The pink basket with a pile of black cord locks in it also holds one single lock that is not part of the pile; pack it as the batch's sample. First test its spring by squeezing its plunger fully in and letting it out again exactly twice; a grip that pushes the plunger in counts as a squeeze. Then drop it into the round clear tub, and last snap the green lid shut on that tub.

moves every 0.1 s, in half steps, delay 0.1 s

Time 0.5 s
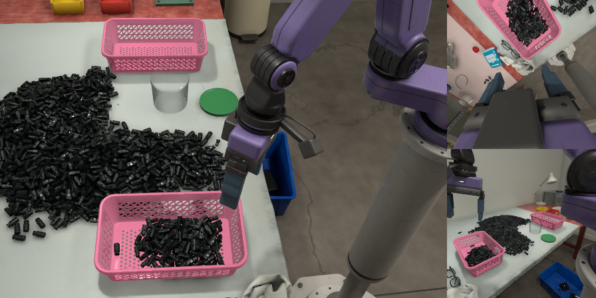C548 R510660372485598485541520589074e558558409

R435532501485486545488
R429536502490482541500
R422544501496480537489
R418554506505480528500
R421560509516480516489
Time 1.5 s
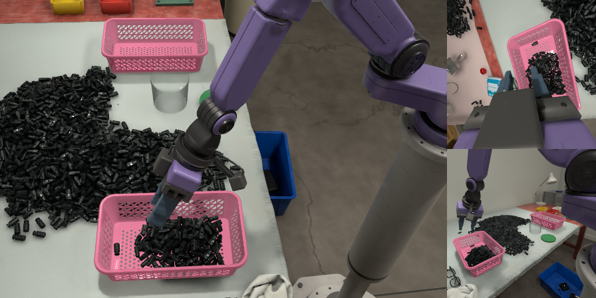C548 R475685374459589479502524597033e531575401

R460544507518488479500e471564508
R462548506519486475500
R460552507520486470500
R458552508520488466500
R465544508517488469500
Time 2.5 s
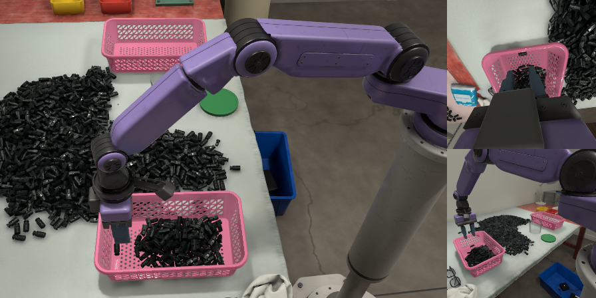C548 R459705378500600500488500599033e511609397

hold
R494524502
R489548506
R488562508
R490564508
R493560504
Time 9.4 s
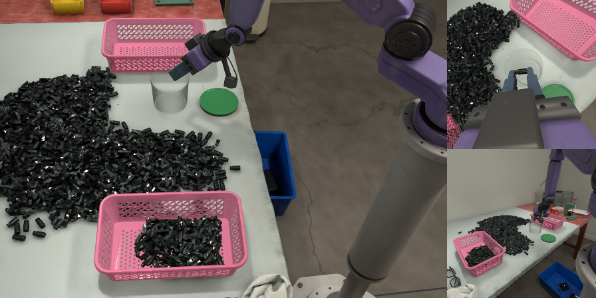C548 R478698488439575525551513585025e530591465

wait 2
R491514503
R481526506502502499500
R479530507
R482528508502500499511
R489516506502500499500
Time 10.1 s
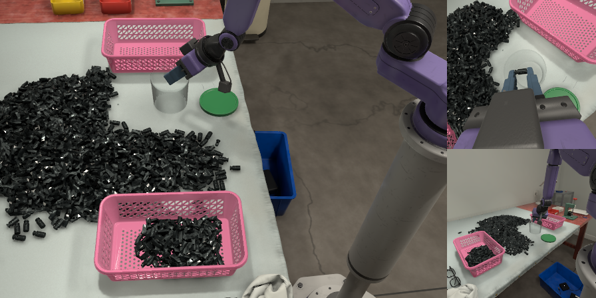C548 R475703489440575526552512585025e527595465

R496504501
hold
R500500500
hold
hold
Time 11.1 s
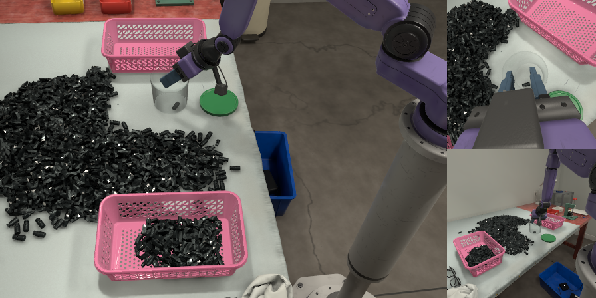C548 R473704489440575527552511585036e526596465

R551462483500494487500
R572466489496494476521
R583486498494496468500
R585506503490496463513
R580520505487496460500
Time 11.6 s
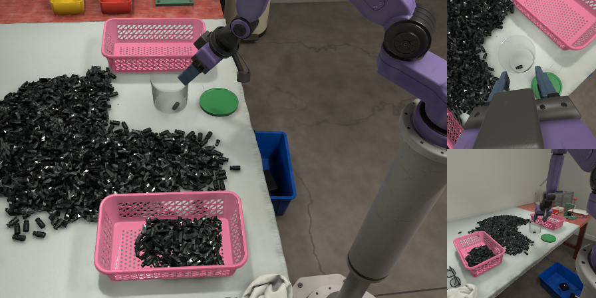C548 R489697486452585523550505586057e534584464

R574530507487496460524
R558530504487494468500
R544526504491496478500
R535526503492498482500
R534526499489498480500
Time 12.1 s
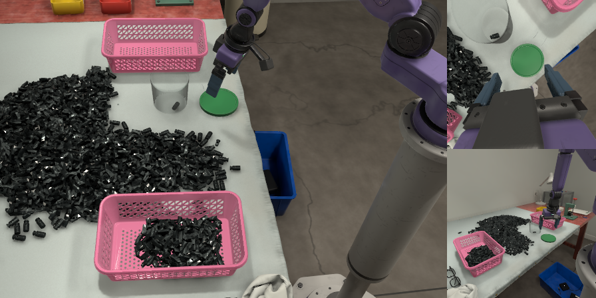C548 R508705488482598511547499588094e538586471

R542532501488496477500e488522521
R545534502486496477500e484526522
R530522501491498484500
R515510499496498493500
hold
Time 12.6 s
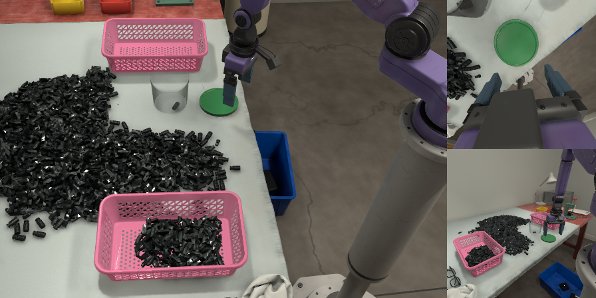C548 R517712488499600500544500590094e536591475

hold
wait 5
R501500502
hold
hold
hold
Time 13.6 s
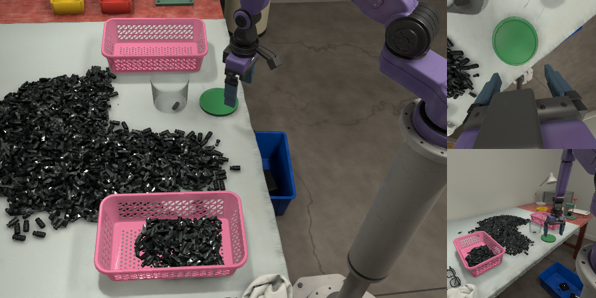C548 R518712488499600500544500590094e536591475

R496520499
R491540499
R491550499
R491550499
R490538501
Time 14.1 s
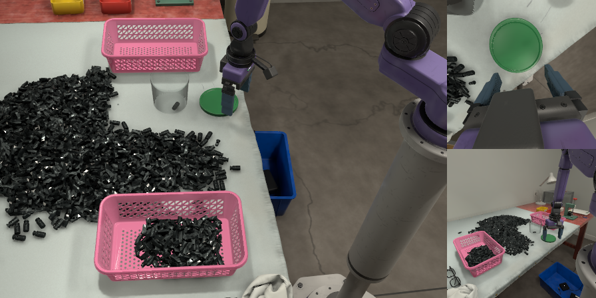C548 R516722488500600500544500590094e532600477

R491524503
R494510502
R498502501
hold
R501500502499500498494
hold
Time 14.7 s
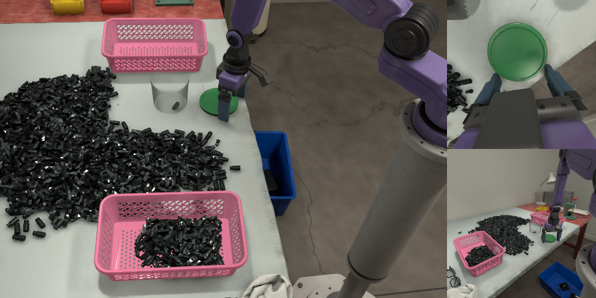C548 R514725488500600500544500590094e530604477

R500500500
hold
hold
hold
R500500500501500502496
hold
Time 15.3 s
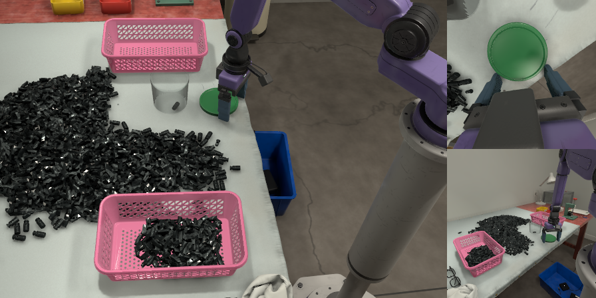C548 R514725488500600500544500590092e530604477

hold
R500474500
R500446500
R500422500
R497406499
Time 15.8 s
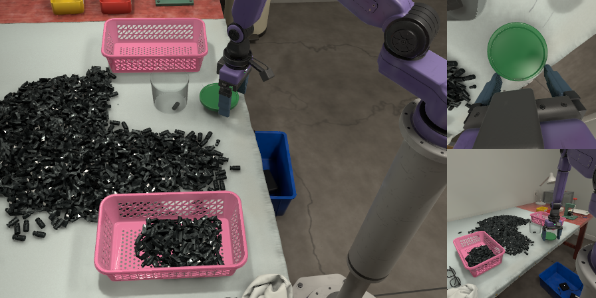C548 R514717488499600500544500590092e534594475

R485400499
R468410498499500498500
R435444496
R408476495
R397492494
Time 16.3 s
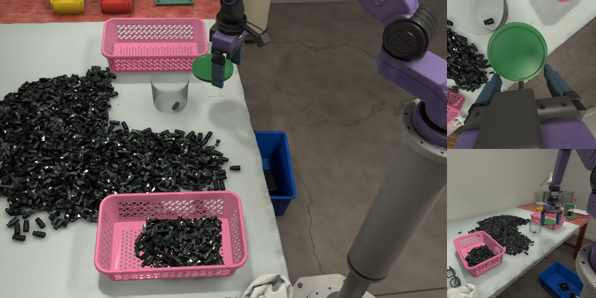C548 R504696488500600500544500590092e535584467

R399500494
R422510494
R449516498
R475514500
R492508501
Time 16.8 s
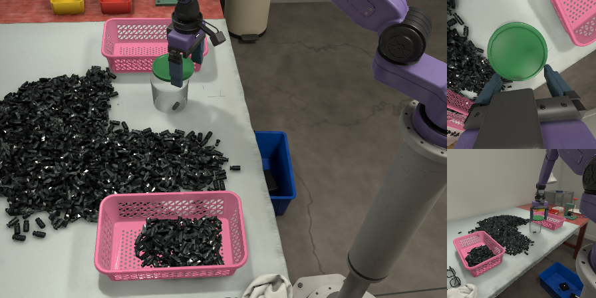C548 R483698487500600500544500590092e526594464

hold
hold
hold
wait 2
R499516498
R499530498
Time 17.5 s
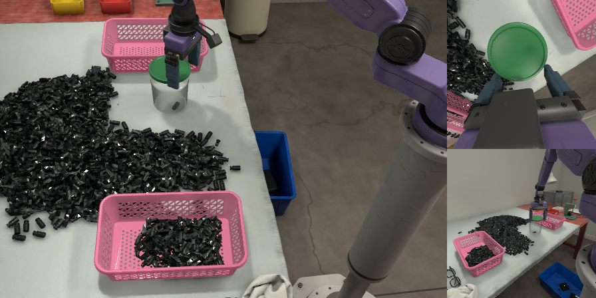C548 R483700486500600500544500590092e525595465

R499530498
R500524500
R500514500
R500504500
hold
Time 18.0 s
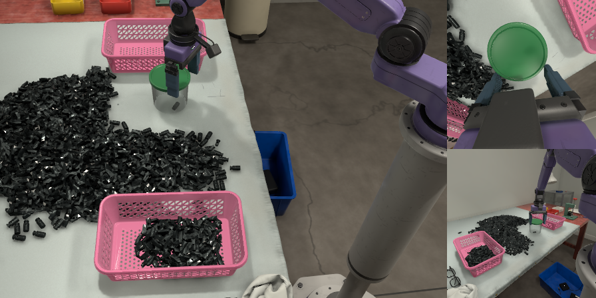C548 R482705486500600500544500590092e524599465

hold
R500500500500500500510
hold
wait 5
R500484500
R498470501500500500476
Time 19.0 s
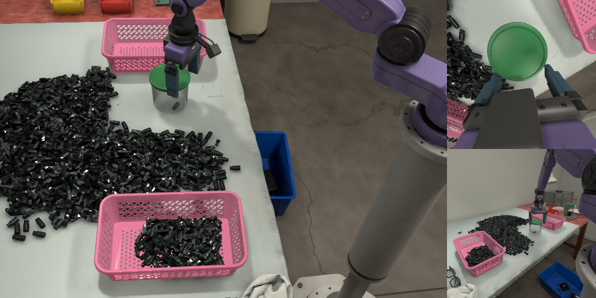C548 R482703486500600500544500590094e524598465

R484474508
R467484515
R460498520
R464510518
R478518511
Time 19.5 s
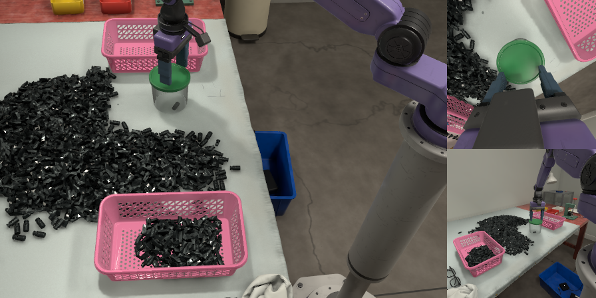C548 R475701490500600500544500590070e522602465

R493520504
R498512501
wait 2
R500510500
R500516500
R500520500
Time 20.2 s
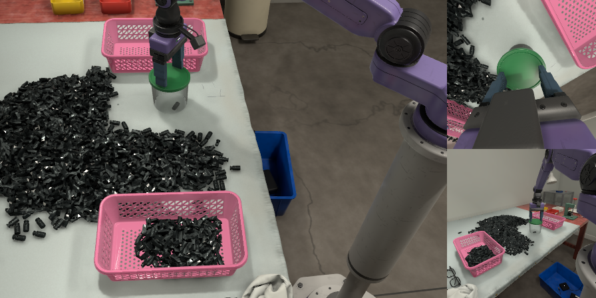C548 R474703491500600500544500590070e521605466

R501526497
hold
hold
R500498500
R501472497501500502508
R510448492506500513500
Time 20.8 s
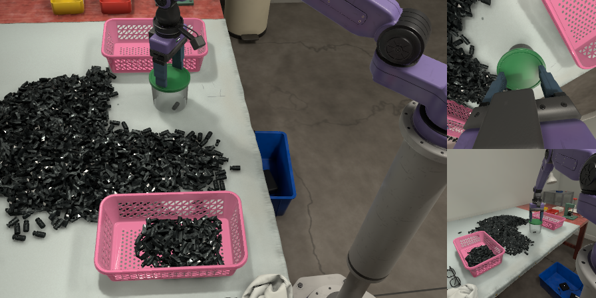C548 R474702491500600500544500590070e522603465

R522440484511500522500
R529442480514500529509
R534448476515500533500
R538454475516500535507
R534460476514500531500
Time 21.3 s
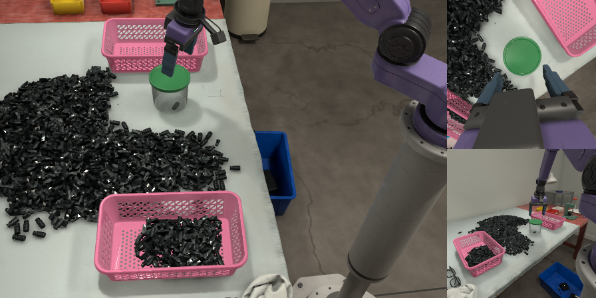C548 R481687485475596512544500590094e535578459

R528468482510500524500
R513484489
R503498497501500502500
hold
hold
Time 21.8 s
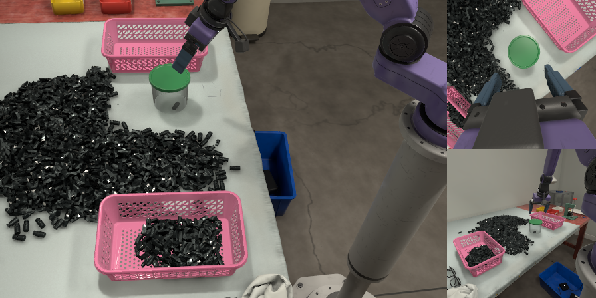C548 R485681482462591518544501590094e540573457

R501500502
hold
hold
hold
hold
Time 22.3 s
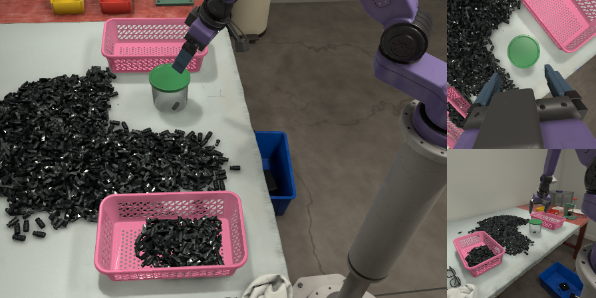C548 R485681482462591518544501590094e540573457

hold
hold
hold
hold
hold
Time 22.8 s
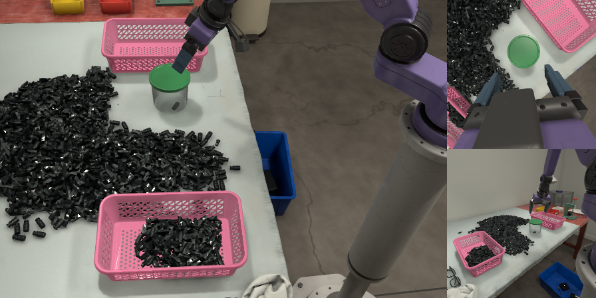C548 R485681482462591518544501590094e540573457

done
